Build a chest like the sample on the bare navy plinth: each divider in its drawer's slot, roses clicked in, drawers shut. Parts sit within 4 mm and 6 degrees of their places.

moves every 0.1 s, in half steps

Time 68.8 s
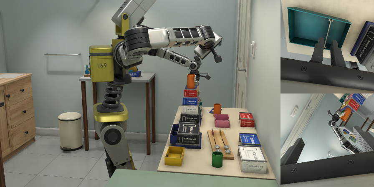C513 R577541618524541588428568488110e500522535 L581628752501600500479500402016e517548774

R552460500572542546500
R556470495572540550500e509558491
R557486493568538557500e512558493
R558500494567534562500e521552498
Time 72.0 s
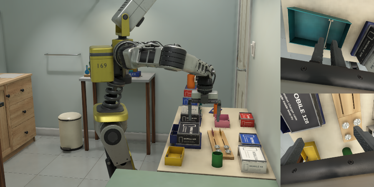C513 R570613601500600500598500482110e531537544 L581628752501600500479500402016e517548775

R553502443
R562506429
R566506423
R567508422
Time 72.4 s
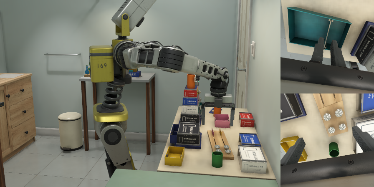C513 R584614586500600500598500482106e530538543 L581628752501600500479500402016e517548775

R566508420e514500509
R564508419e517500511
R563506417e521502514
R560506417e525504518
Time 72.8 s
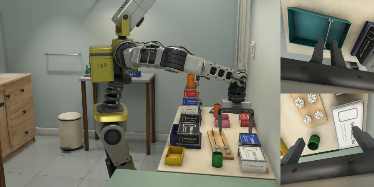C513 R596616570500600501598500482106e533539545 L581628752501600500479500402016e517548774

R557506420
R550512427497500499500
R534518448
R517524468
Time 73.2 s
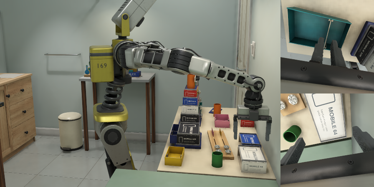C513 R608618554500600500598500482106e540541550 L581628752501600500479500402016e517548774

R508516485
hold
hold
R500500500
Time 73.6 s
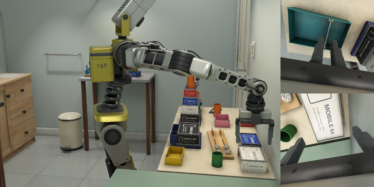C513 R609621551500600500598499482106e541543551 L581628752501600500479500402016e517548775

R501504502
R502516512
R504532525
R508546532
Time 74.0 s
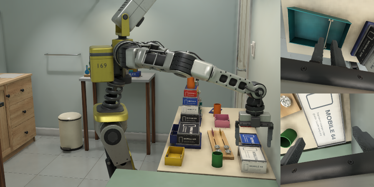C513 R610626554500600500598499482106e542544552 L581628752501600500479500402016e517548774

R509554534501498502500
R505554522
R501550511
R499544503
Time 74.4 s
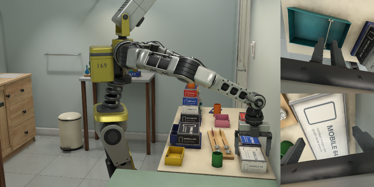C513 R611636559499600500599501483106e546550557 L581628752501600500479500402016e517548775

R500536500e507512514
R502520499
hold
hold
R498500501
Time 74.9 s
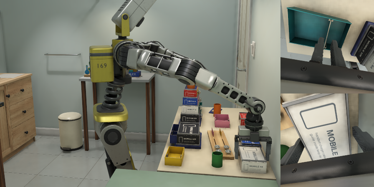C513 R611641559500600500599500483106e547552559 L581628752501600500479500402016e517548775

hold
R500500500500500500481
hold
hold
hold
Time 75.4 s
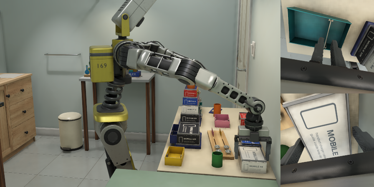C513 R611641559500600500599500483106e547552559 L581628752501600500479500402016e517548775

hold
hold
R499490498
R497470499
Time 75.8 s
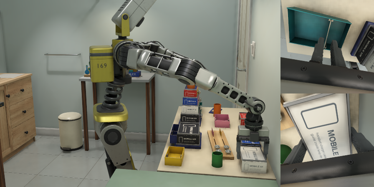C513 R611640559499600500599501483089e547552559 L581628752501600500479500402016e517548775

R488446504
R472428510
R459424521
R452426538
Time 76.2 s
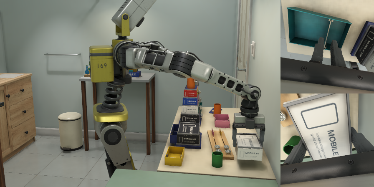C513 R606626561500600500599500483089e540543550 L581628752501600500479500402016e517548775

R454434558
R461442572e478474484
R469454584e497478499
R477466593e513482511
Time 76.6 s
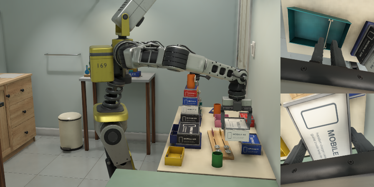C513 R597613576500600500599500483089e535537546 L581628752501600500479500402016e517548774

R482476600e525486521
R482486600e530486527
R475502590e526490525
R463520576
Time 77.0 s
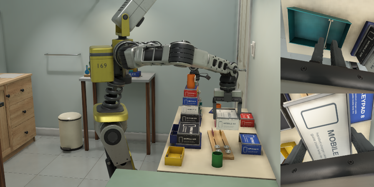C513 R592611597500600500599500483089e541535551 L581628752501600500479500402016e517548774

R458530554502500499500
R460530532
R471522513
hold
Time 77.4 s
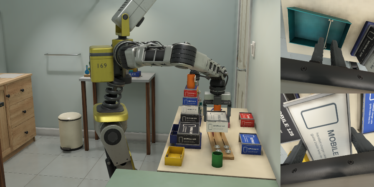C513 R584616605500600500599500483089e542536552 L581628752501600500479500402016e517548774

hold
R500500500
hold
R489502508
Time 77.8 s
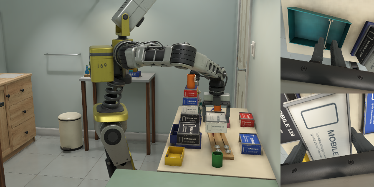C513 R584617605500600500599500483089e542536552 L581628752501600500479500402016e517548774

R469504523498500501500
R447506537
R434504546496500502500
R428502549496500502500e516494518
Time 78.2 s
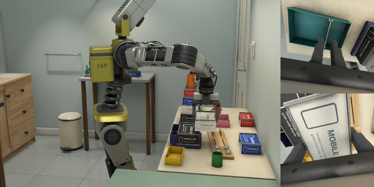C513 R574618612499600499599500483089e543537553 L581628752501600500479500402016e517548775

R428500552496500502500e522492525
R433502549e523496526
R440506541498500501500
R457514529
